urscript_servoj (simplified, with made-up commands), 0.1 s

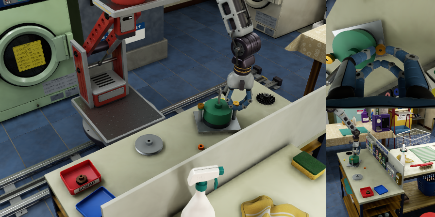R joints -7 69 77 1 34 -45, 827 78 97, 0 1 -100, 63 77 1, 21, tips 18 -18 147, 18 19 146, -18 7 142, -18 -6 143. Torso joints 565. Base. Camera 1548 -766 911, -65 45 -61, 57 82 0
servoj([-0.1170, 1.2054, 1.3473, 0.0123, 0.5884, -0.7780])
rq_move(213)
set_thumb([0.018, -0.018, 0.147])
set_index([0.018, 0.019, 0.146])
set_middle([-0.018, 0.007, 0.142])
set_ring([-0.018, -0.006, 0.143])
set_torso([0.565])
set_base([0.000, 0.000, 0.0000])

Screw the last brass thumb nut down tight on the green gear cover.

servoj([-0.1140, 1.2018, 1.3576, 0.0116, 0.5800, -0.5988])
rq_move(211)
set_thumb([0.018, -0.019, 0.146])
set_ring([-0.018, -0.007, 0.143])
set_base([0.000, 0.000, -0.0001])
